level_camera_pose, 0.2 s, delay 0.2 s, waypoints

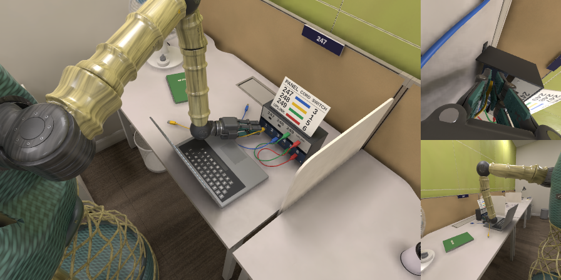R 197 844 748, 97 17 18, 15 -98 11, 11. Base. Camera 895, 1 78 63, 100 -1 0
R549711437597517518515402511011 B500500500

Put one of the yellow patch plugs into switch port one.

R550712437596519519518402508009
